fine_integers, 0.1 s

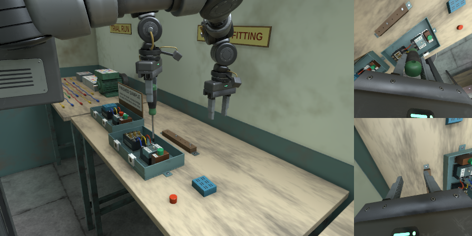R 618 -149 982, 0 0 -100, -100 -7 0, 54. L 409 -51 1050, 2 0 -100, -69 -72 -1, 34. Camera 73 -736 1272, 50 78 -36, 85 -53 2
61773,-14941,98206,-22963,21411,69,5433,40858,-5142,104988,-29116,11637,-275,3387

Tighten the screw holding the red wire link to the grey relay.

61798,-14918,98177,-22969,21411,70,5433,40739,-5117,104171,-28890,12242,-117,46
